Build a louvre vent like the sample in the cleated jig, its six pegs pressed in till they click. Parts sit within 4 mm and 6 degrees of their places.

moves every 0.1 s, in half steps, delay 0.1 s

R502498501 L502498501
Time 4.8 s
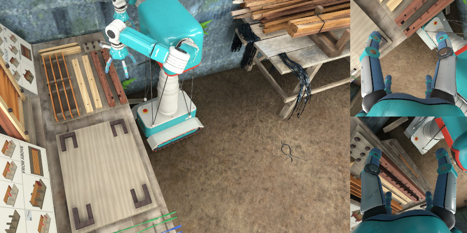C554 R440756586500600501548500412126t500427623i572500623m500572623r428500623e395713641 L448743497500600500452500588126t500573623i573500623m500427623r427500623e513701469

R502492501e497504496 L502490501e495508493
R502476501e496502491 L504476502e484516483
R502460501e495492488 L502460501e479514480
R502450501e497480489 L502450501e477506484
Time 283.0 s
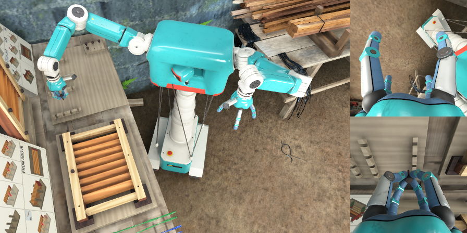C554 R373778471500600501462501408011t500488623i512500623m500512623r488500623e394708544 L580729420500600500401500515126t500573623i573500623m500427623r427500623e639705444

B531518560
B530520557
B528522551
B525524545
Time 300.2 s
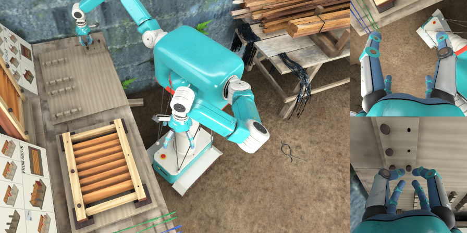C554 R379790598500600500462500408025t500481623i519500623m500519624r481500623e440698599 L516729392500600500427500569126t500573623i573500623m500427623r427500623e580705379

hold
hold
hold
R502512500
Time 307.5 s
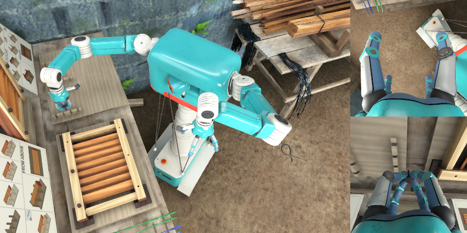C554 R380779458500600501466500406011t500488623i512500623m500512623r488500623e396741527 L536729386500600500415500552126t500573623i573500623m500427623r427500623e602705387

R522500396498506501500
R522500394498506501500
R521502398
R520504410498504501500
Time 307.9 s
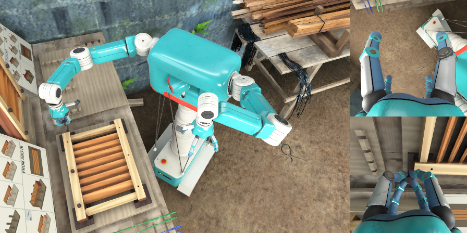C554 R384779435499600499461499408011t500488623i512500623m500512623r488500623e400741505 L536729386500600500415500552126t500573623i573500623m500427623r427500623e602705387

R515508432498504501500
R509516463
R503520486
R500514500
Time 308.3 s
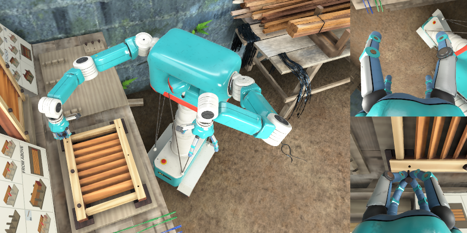C554 R387782420499600499459499409011t500488623i512500623m500512623r488500623e408740490 L536729386500600500415500552126t500573623i573500623m500427623r427500623e602705387

hold
hold
hold
hold
hold
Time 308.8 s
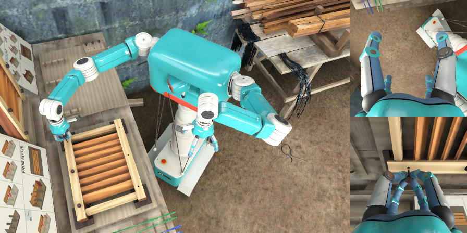C554 R387784420499600498459498409011t500488623i512500623m500512623r488500623e408741490 L536729386500600500415500552126t500573623i573500623m500427623r427500623e602705387

R502496500
hold
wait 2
R501498502502500499500m499487493
R502502500505502497500m499487493
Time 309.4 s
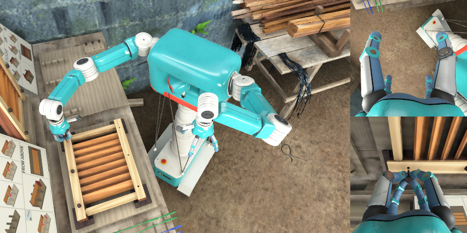C554 R387784420499600499459498409011t500488623i512500623m500512623r488500623e408741489 L536729386500600500415500552126t500573623i573500623m500427623r427500623e602705387

R502506499505502497500m499487493
R502506500m499487493
R500506502m499487493
R500506502m499487493
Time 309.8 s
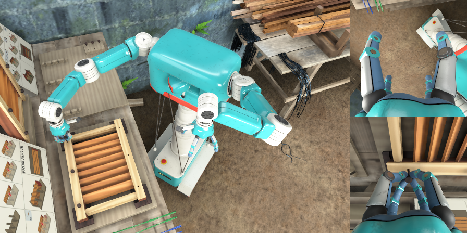C554 R387785420501600501459501409011t500488623i512500623m500512623r488500623e409741487 L536729386500600500415500552126t500573623i573500623m500427623r427500623e602705387

R501506502m499487493
R501506502m499487493
R500506502m499487493
R500506500m499487493
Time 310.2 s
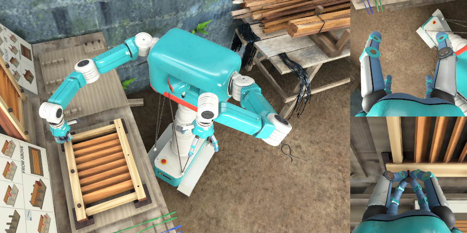C554 R387787420501600501459501409011t500488623i512500623m500512623r488500623e409742488 L536729386500600500415500552126t500573623i573500623m500427623r427500623e602705387

R502508500m499487493
R502508500m498487493
R501506502m498487493
R501508502m498487493
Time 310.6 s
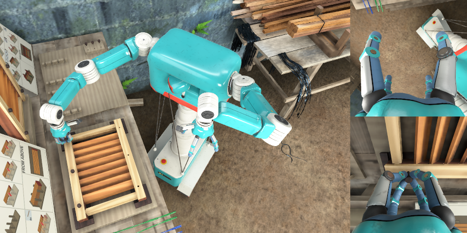C554 R387789420500600501459501409010t500488623i512500623m500512623r488500623e409743488 L536729386500600500415500552126t500573623i573500623m500427623r427500623e602705387

Rm498487493
R501506502m498487493
Rm498487493
Rm498487493
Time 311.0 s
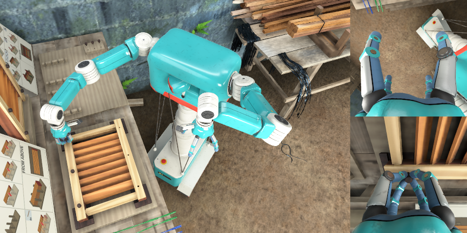C554 R387790420500600501459501409010t500488623i512500623m500512623r488500623e409744488 L536729386500600500415500552126t500573623i573500623m500427623r427500623e602705387

Ri487499493m498487493
Rt500504498i493500497m499493497r507500497
Rt500501500i499500500m500499500r501500500
Rt500498500i501500500m500501500r499500500
Rt500497500i503500500m500503500r497500500
Ri503500499r497500499
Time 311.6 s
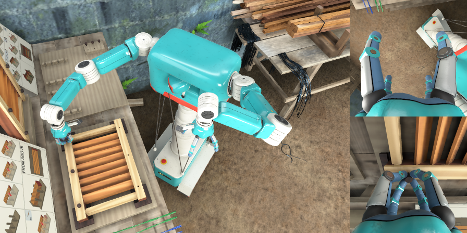C554 R387790420500600501459501409013t500487623i514500624m500513623r487500623e409744488 L536729386500600500415500552126t500573623i573500623m500427623r427500623e602705387

Rt500498500
Ri502500500m500502500r498500500
Rm500502500
R502490500t500499500r498500501
R502478500
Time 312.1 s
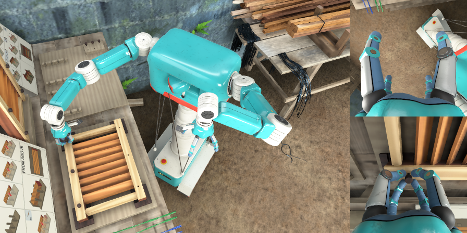C554 R387791420501600501459501409019t500484623i516500623m500516623r484500623e409744488 L536729386500600500415500552126t500573623i573500623m500427623r427500623e602705387

R500470502m500501500
R500472502
R500480502
hold
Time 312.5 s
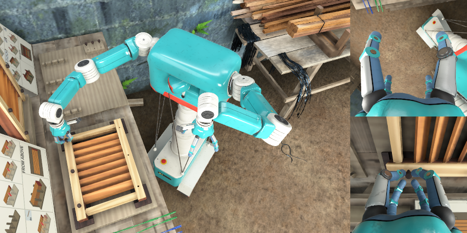C554 R387786420501600501459501409020t500483623i517500623m500517623r483500623e409742488 L536729386500600500415500552126t500573623i573500623m500427623r427500623e602705387

hold
hold
R502496500t500505500i495500500m500495500r505500500
R502494500
Ri495500500m500495500r506500500
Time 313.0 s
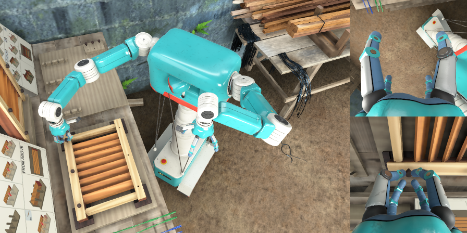C554 R387785420501600501459501409019t500484623i516500623m500516623r483500623e409742487 L536729386500600500415500552126t500573623i573500623m500427623r427500623e602705387

Rt500503500r504500499
Rt500503498i494500497m500494497r506500497
R500498502t500503500i497500500m500497500r502500500
R500504502t500502499i496500498m500496498r504500498
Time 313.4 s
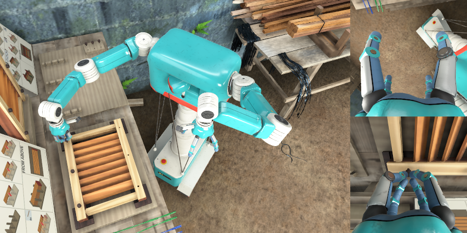C554 R387785420501600501459501409009t500489623i511500623m500511623r490500623e409741487 L536729386500600500415500552126t500573623i573500623m500427623r427500623e602705387

R501508502t500504498i493500496m500493496r508500496
R501514502t500501500i499500500m500499500r501500500
R502516500t500503499i495500498m500495498r505500498
R502518500t500501500i497500499m500497499r502500499
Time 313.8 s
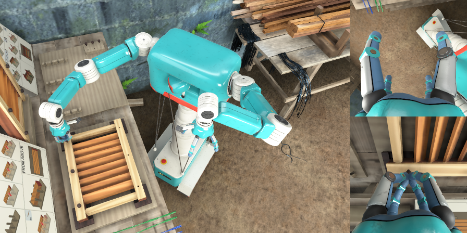C554 R387787420501600501459501409003t500491622i508500621m500508621r493500621e409743488 L536729386500600500415500552126t500573623i573500623m500427623r427500623e602705387

R501522502
R501528502
R500530502t500503498i496500498m500495498r504500498
R501524502t500506497i491500496m500491496r509500496
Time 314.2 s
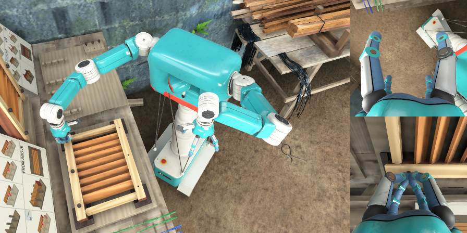C554 R387790420500600501459501409003t500491622i507500621m500508621r493500621e409744488 L537729387500600500415500552126t500573623i573500623m500427623r427500623e602705387

R501514502t500507496i490500494m500489494r510500494
R501502502r510500495
R501488502
R501484502m500490495
